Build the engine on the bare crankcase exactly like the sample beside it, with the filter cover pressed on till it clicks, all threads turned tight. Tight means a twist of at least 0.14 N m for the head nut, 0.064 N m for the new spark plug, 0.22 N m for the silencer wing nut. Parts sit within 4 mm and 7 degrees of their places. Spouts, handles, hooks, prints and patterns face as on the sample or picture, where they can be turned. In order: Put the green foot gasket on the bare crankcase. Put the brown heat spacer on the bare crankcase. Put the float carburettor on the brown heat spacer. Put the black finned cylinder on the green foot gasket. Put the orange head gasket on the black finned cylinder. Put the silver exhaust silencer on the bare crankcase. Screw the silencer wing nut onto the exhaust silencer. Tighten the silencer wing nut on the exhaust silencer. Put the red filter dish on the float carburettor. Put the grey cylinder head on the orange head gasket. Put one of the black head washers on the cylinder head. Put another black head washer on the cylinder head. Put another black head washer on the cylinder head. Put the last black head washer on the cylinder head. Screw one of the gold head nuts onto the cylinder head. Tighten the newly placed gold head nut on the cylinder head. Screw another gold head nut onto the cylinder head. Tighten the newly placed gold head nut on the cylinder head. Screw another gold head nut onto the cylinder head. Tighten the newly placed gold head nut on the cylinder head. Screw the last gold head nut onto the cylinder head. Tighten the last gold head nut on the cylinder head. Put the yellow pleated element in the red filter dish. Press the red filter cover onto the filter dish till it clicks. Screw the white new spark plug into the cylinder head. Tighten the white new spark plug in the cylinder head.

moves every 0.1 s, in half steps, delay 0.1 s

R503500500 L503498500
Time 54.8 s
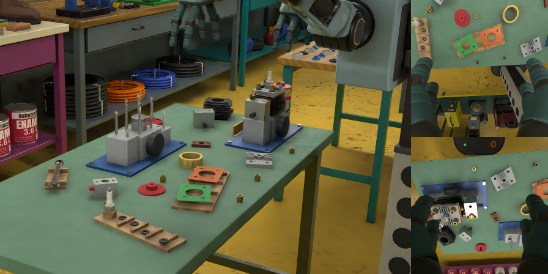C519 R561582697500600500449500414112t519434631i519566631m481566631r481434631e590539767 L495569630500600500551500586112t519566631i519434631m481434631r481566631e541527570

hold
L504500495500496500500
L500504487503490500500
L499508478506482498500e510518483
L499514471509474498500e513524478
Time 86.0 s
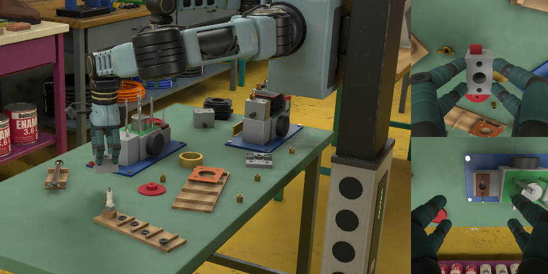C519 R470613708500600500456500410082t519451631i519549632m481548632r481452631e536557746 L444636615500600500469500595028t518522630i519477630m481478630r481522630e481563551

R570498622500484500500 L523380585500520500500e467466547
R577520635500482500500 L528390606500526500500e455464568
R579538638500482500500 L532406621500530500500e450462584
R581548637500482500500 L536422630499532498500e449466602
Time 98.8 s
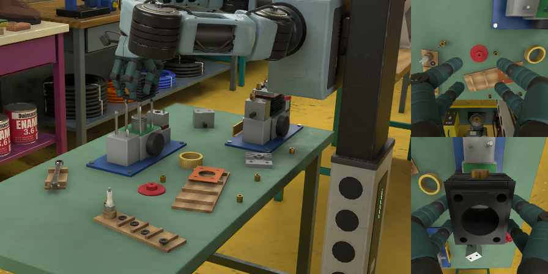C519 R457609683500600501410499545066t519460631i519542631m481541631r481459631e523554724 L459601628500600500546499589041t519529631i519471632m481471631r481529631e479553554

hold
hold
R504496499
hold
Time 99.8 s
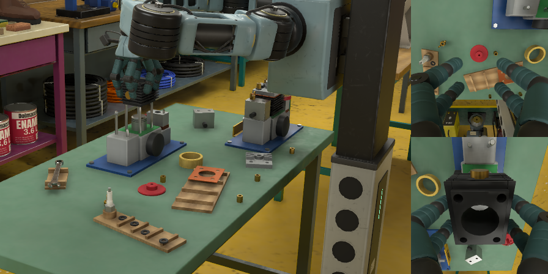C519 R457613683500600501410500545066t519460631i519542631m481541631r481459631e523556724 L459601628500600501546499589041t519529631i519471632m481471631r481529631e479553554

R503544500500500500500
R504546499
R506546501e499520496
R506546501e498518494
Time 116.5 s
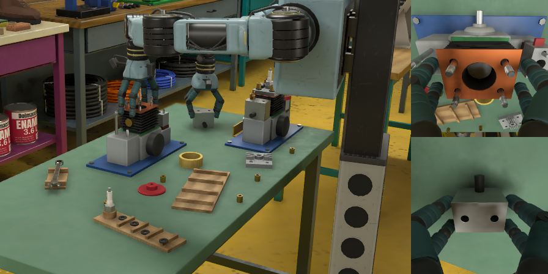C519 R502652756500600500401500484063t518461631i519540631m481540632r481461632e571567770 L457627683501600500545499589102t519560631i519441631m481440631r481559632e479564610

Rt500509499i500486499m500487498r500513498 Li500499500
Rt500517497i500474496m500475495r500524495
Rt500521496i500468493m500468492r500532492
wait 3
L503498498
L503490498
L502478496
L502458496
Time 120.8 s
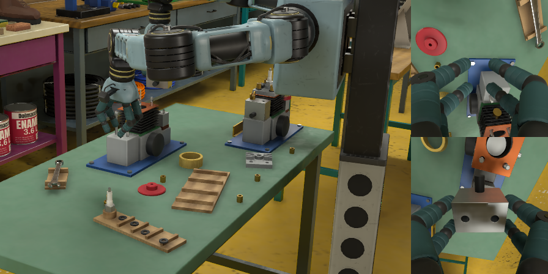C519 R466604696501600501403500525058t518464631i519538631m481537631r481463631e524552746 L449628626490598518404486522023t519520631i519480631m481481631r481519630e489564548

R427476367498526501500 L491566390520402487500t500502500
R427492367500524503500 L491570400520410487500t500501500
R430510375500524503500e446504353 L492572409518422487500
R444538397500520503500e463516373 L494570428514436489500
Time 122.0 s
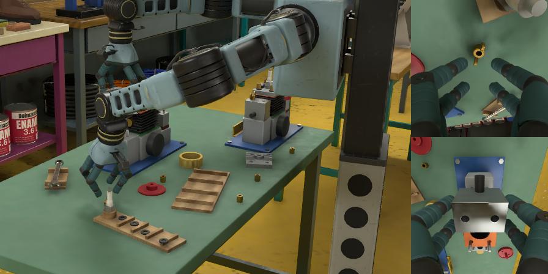C519 R447613664500600500411500545058t518464631i519538631m481537631r481463631e509556710 L446652601485596525415501447028t519522631i519478631m481478631r481522631e502569535

hold
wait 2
R505496504 L502496506
R505496506
hold
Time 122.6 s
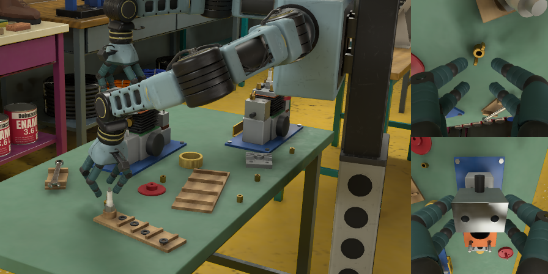C519 R447613664500600500411500545058t518464631i519538631m481537631r481463631e509556711 L445652601485596525415500447028t519522631i519478631m481478631r481522631e502569535

R504498505 L502498503
hold
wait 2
R506502501
R506506501500500503500
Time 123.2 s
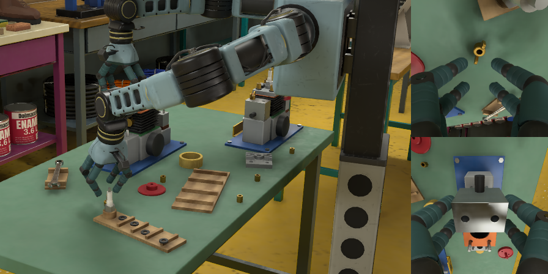C519 R447613665500600500411500545058t518464631i519538631m481537631r481463631e509556711 L445652601485596525415500447028t519522631i519478631m481478631r481522631e502569535

R506510501
R504512502i500469492
R506512501
R506510501
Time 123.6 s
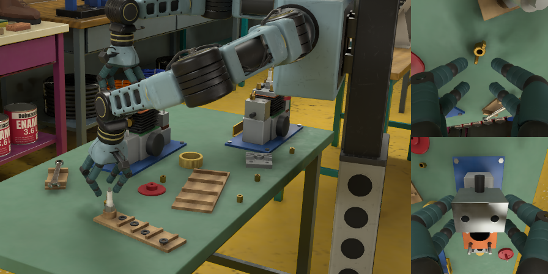C519 R447615664499600500411499545058t518464631i519538631m481537631r481463631e509557712 L445652601485596525415500447028t519522631i519478631m481478631r481522631e502569535

R504506502
R504502502
hold
hold
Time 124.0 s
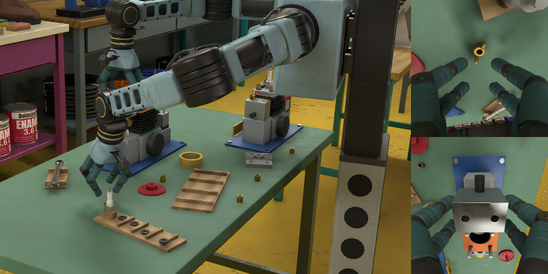C519 R448616664499600500411499545058t518464631i519538631m481537631r481463631e509558712 L445652601485596525415500447028t519522631i519478631m481478631r481522631e502569535

hold
R503506500
R503516500
R504528502
R504536502
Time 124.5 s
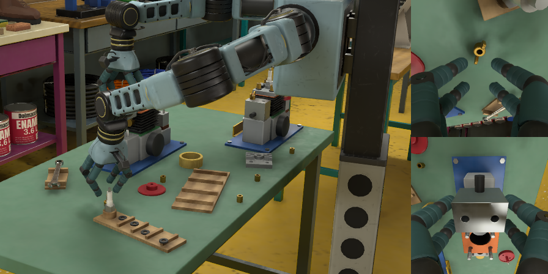C519 R448618664499600500411499545058t518464631i519538631m481537631r481463631e509559712 L445652601485596525415500447028t519522631i519478631m481478631r481522631e502569535

R504538502
R504536502
R503528500
R504520502
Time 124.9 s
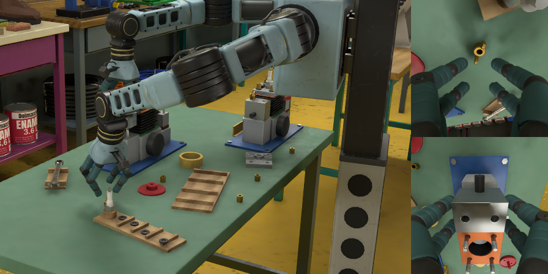C519 R448625664499600500411499545058t518464631i519538631m481537631r481463631e509563712 L445652601485596525415500447028t519522631i519478631m481478631r481522631e502569535

hold
R502502503
hold
hold
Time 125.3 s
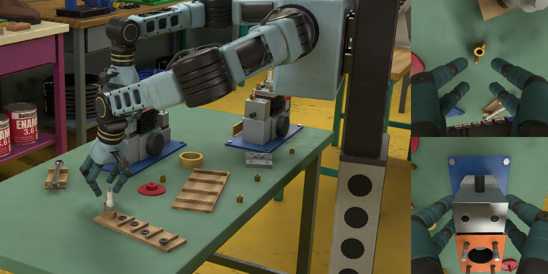C519 R448627664499600500411499545058t518464631i519538631m481537631r481463631e509564712 L445652601485596525415500447028t519522631i519478631m481478631r481522631e502569535

hold
R503504500 L504506502
R504512502 L504514502498502501500
R504518502 L504524502
R504516502 L501530502
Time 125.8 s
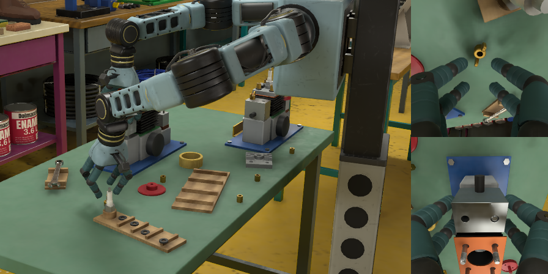C519 R448629665499600500411499545058t518464631i519538631m481537631r481463631e509565711 L446654601485596525415500448028t519522631i519478631m481478631r481522631e502570536

R504510502 L501528502
L503524500
hold
hold
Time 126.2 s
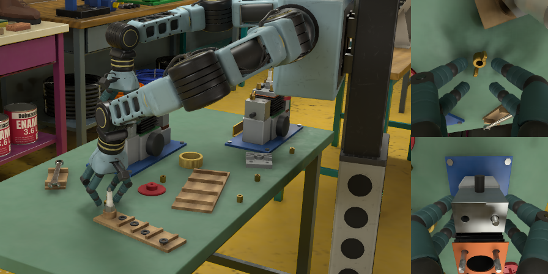C519 R448631665499600500411499545058t518464631i519538631m481537631r481463631e509565711 L446658601485596525415500448028t519522631i519478631m481478631r481522631e501572537

L503500500
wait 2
R503500500t500510499i500484497m500484498r500516498 Lt500495500i500505500m500505500r500495500
Rt500499500i500499500m500499500r500499500
Rt500498500i500502500m500502500r500498500 Lt500495500m500505500
Rt500496500i500504500m500504500r500496500 Lt500495500i500505500m500505500r500495500
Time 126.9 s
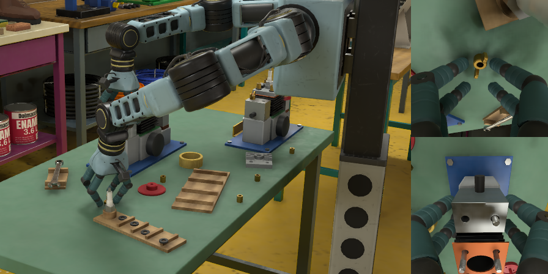C519 R448631664499600500411499545059t518463631i519539631m481538631r481463631e509565711 L446658601485596525415500448023t519519631i519480631m481481631r481519631e501572537

Rt500493500i500507500m500507500r500493500 Lt500495500i500505500m500505500r500495500
Rt500493500m500507500r500493500 Li500505500
Rt500496500i500503500m500503500r500496500 Lt500499500i500503500m500501500r500499500
Lt500495498i500508497m500507497r500493497
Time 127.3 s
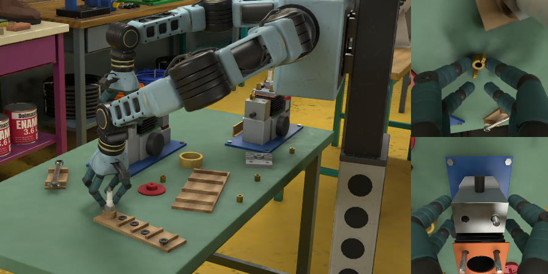C519 R448631664499600500411499545071t518456631i519544631m481544631r481457631e509566711 L446658601485596525415500448014t519514631i519483631m481486631r481514631e501572537

Lt500491496i500515494m500514494r500487494
Lt500487494i500520491m500519491r500482491
Lt500490496i500517493m500512494r500488495
Lt500489495i500518492m500511494r500489495
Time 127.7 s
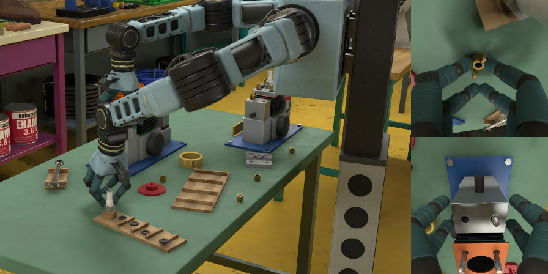C519 R448631664499600500411499545074t518455631i519545631m481545631r481455631e509566711 L446658601485596525415500448011t519512630i519485631m481494628r481506628e501572537

Lt500493498i500513495m500505498r500495498
Lt500497499i500508497m500501500r500499500
R504494502
R504486502 Lm500501499
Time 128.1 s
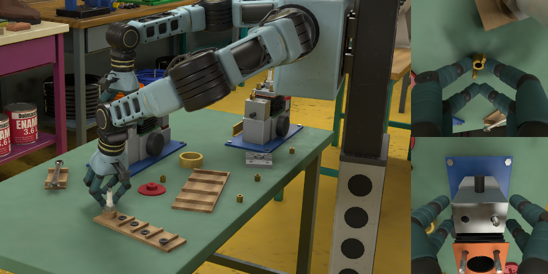C519 R448631664499600500411499545074t518455631i519545631m481545631r481455631e509565711 L446658601485596525415500448011t519513630i519485631m481494629r481507628e501572537

R504472502 Lr500499499
R501456502
R501450502 L501496502
R503456500 L501490502
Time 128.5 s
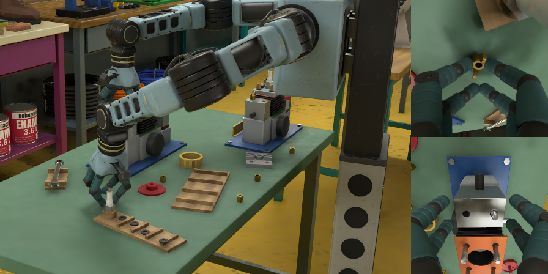C519 R448627665499600500411499545074t518455631i519545631m481545631r481455631e509564712 L446658601485596525415500448011t519513631i519485631m481493628r481507628e501572537

R504468502 L501478502
L503466500
R504492502 L504460502
L503464500
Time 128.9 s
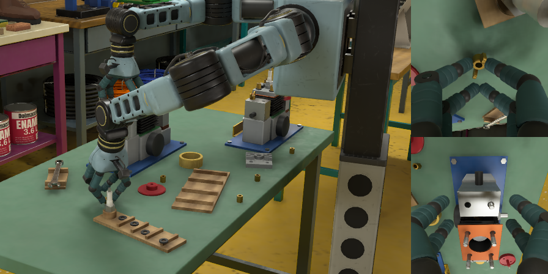C519 R448621665499600500411499545074t518455631i519545631m481545631r481455631e509561712 L446656601485596525415500448011t519513631i519485631m481493628r481507628e501571536

L501476502
L501486502
hold
hold
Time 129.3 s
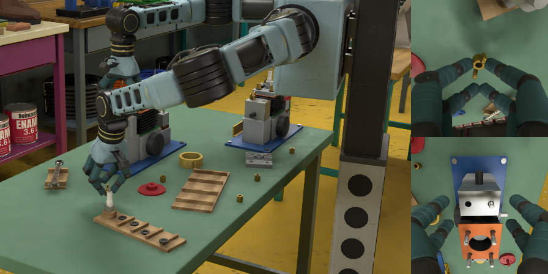C519 R448621665499600500411499545074t518455631i519545631m481545631r481455631e509561712 L446651601485596525415500448011t519513631i519485631m481493628r481507628e502569535

hold
R504488505t500499500i500501500m500501500r500498500 L503492510500498500500
R506474511 L499484523500494500500
R506458535500502500500e504476529 L499468546500488500500e476492518
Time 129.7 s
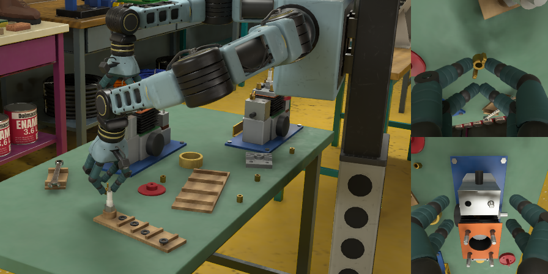C519 R448620665499600500411499545074t518455631i519545631m481545631r481455631e509561712 L446651602485596524415500447011t519513631i519485631m481493628r481507628e502569535

R510450564500506500500e512468553 L495454568500482500500
R513458602500510500500 L493436592499476498500
R517468631499512498500 L492424610499472498500
R518482649499514498500 L492416620499470498500t500494498m500503499r500497499e433486571
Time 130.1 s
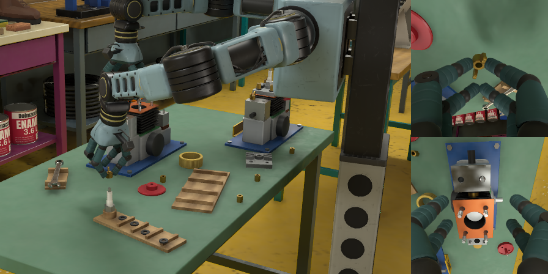C519 R449613679498600500413499549075t518454631i519546631m481546631r481454631e512556725 L444641616482596522423500437011t519513631i519485631m481493628r481507628e495569542

R521494656500514497500 L491414623498468501500t500493497i500510496m500504498r500496498
R521502656502516499500 L491414623498466501500t500492496i500512495m500506497r500494497
R522508655502516499500 L490416624500466500500t500493497i500510496m500504498r500496498
R521512653502516499500 L489416627501466502500t500495498i500509497m500502499r500498499
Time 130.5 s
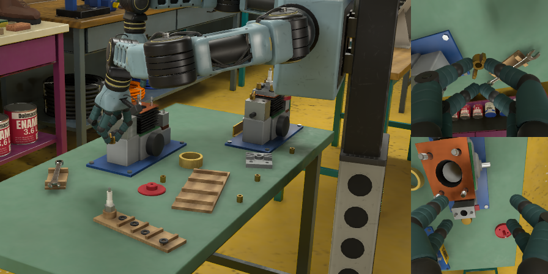C519 R453612705499600500417499556075t518454631i519546631m481546631r481454631e521556742 L442627636479596517436500423011t519512630i519485631m481494628r481507628e484566556

R520516655502514499500 L491422629501466502500t500496499i500508497m500501500r500499500
R521526653502514499500e549512556 L492434628501466502500
R520536649500514500500e544514547 L491450623501468502500
R520554642500514500500e537518537 L494480604502472503500
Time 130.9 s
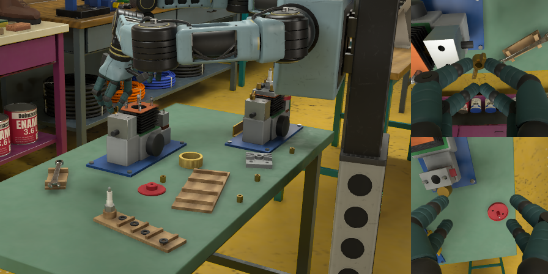C519 R455615727499600500422500562075t518454631i519546631m481546631r481454631e528558750 L441616655476596513451500413011t519513630i519485631m481493628r481507628e478563572

R519570633502512499500 L497510580502478503500t500494498i500510497m500504499r500497499
R516592615502510499500 L497528547t500493498i500512496m500506498r500495498
R512608593502508499500 L498532521501494502500t500491497i500514495m500507497r500493497
R510614564503506500500 L501524504t500490496i500515494m500509496r500491496
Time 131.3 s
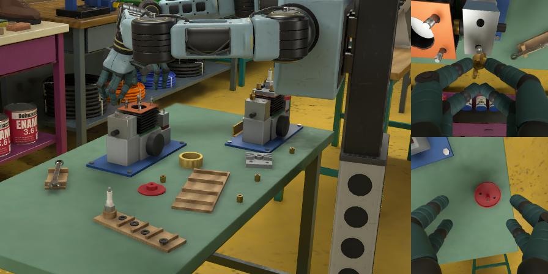C519 R459631751500600499426501568075t518454631i519546631m481546631r481454631e534564756 L440618669473596510461499408011t519513631i519486631m481494629r481507628e475564588

R507608540503504500500 Lt500494498i500509497m500503499r500497499
R506586518 Lt500496498i500507497m500500499r500499499
R504560505
R502532499 L500498497m500501499r500499499
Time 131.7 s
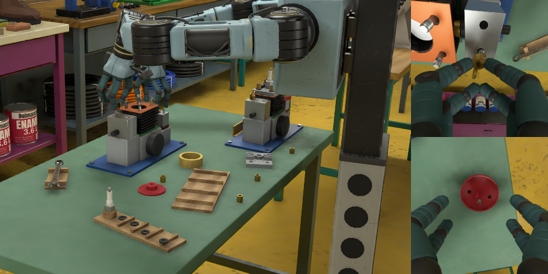C519 R459645757501600500428501569075t518454631i519546631m481546631r481454631e534570755 L440620669473596511462500408011t519513630i519485631m481493629r481507628e475564589

hold
hold
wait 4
R501496494 L501500494
hold
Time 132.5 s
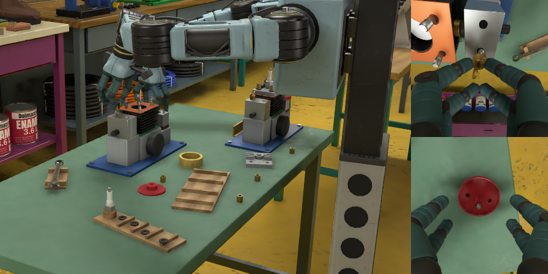C519 R459648757500600500428500569075t518454631i519546631m481546631r481454631e533572754 L440620669473596511462500408011t519513630i519485631m481493628r481507628e475564589

hold
R502498496
hold
hold
L502500496500498500500
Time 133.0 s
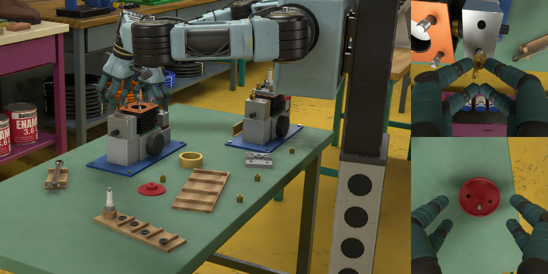C519 R459648756500600500428500569075t518454631i519546631m481546631r481454631e533572754 L440620668473596511462500408011t519513630i519485631m481493628r481507628e475564588

L502500496499498498500
L502504496
L502506496498498497500
L502510496
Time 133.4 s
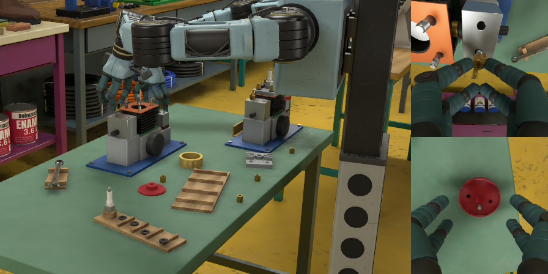C519 R459648756500600500428500569075t518454631i519546631m481546631r481454631e533572754 L440621668474596510463499407011t519513630i519485631m481493628r481507628e476565589

L502512496
L503512498
L502512499
L502508499
